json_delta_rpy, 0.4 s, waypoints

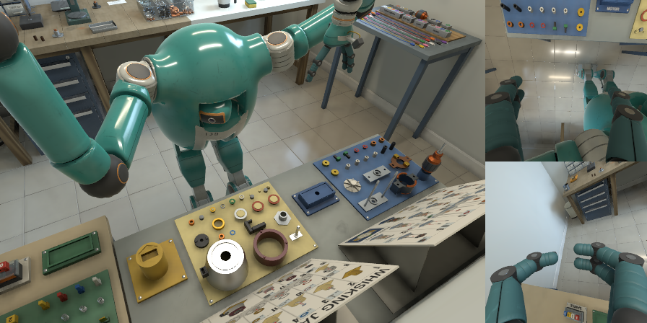R 187 -522 446, -77 -42 -47, -19 86 -47, 21, tips 0 -20 129, 12 18 131, -12 18 131. L 259 314 274, 0 0 -100, 0 -100 0, 126, tips 0 75 145, 12 -74 147, -12 -74 147. Base. Camera 849 -295 709, -61 32 -72, 46 89 1

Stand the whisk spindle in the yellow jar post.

{"right": {"position": {"x": 21.2, "y": 51.3, "z": 30.9}, "rotation": {"roll": -12.0, "pitch": 24.4, "yaw": -9.3}, "thumb": {"thumb_x": 0.0, "thumb_y": -0.7, "thumb_z": -0.3}, "index": {"index_x": 0.0, "index_y": 0.3, "index_z": 0.1}, "middle": {"middle_x": 0.0, "middle_y": 0.3, "middle_z": 0.1}}, "left": {"position": {"x": 0.0, "y": -0.1, "z": -0.1}}}
